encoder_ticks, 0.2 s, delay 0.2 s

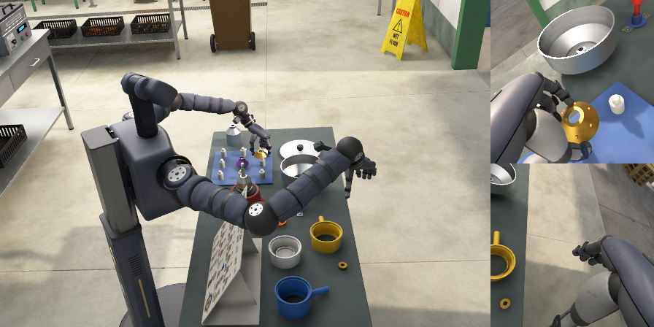R joints 109 75 -86 78 107 -79 -25, 537 -480 364, 0 0 -100, 87 50 0, 96, tips 15 -12 123, 21 106 124, 4 106 125, -13 107 122, -28 104 102. L joints 77 49 -95 71 123 -48 -37, 604 237 80, -18 -19 -97, -68 73 -1, 37, tips 15 -11 124, 15 -82 126, 6 -43 68, -10 -41 61, -21 -40 55. Torso joints 634. Base. Camera -337 -1480 1336, 37 74 -55, 87 -49 -7
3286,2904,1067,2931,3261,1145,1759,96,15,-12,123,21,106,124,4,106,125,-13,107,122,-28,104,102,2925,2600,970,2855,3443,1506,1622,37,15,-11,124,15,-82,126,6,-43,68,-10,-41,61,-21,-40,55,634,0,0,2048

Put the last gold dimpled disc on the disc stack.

3289,2902,1068,2930,3261,1142,1759,96,15,-12,123,21,106,124,4,106,125,-13,107,122,-28,104,102,3042,2653,926,3065,3385,1502,1778,22,16,-16,124,15,-78,125,6,-43,69,-10,-40,62,-21,-40,55,632,0,0,2048
